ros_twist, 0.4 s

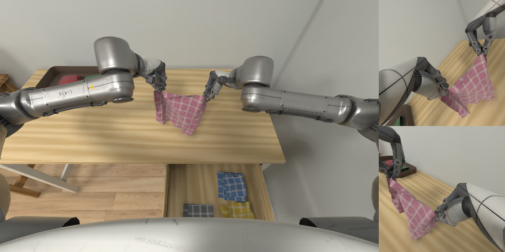R 582 -70 1060, -5 36 -93, 97 22 4, 0, tips 17 42 135, 26 52 135, 6 52 136, -11 51 131. L 581 110 1105, 9 -4 -100, -91 41 -10, 0, tips 17 -42 135, 26 -56 136, 7 -55 137, -11 -51 131. Base. Head 0 56. Camera 127 0 1523, 56 0 -83, 0 -100 0

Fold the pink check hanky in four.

right_twist: {linear: {x: 0.013, y: -0.015, z: 0.036}, angular: {x: -0.29, y: -0.07, z: -0.12}}
right_gripper: {position: 0.001}
right_thumb: {thumb_x: 0.000, thumb_y: 0.000, thumb_z: 0.000}
right_index: {index_x: 0.000, index_y: 0.000, index_z: 0.000}
right_middle: {middle_x: 0.000, middle_y: 0.000, middle_z: 0.000}
right_ring: {ring_x: 0.000, ring_y: 0.000, ring_z: 0.000}
left_twist: {linear: {x: 0.012, y: 0.002, z: -0.010}, angular: {x: 0.01, y: 0.02, z: 0.31}}
left_gripper: {position: 0.000}
left_thumb: {thumb_x: 0.000, thumb_y: 0.000, thumb_z: 0.000}
left_index: {index_x: 0.000, index_y: 0.000, index_z: 0.000}
left_middle: {middle_x: 0.000, middle_y: 0.000, middle_z: 0.000}
left_ring: {ring_x: 0.000, ring_y: 0.000, ring_z: 0.000}
cmd_vel: {linear: {x: 0.000, y: 0.000}, angular: {z: 0.000}}
head: {pan: 0.00, tilt: 0.00}
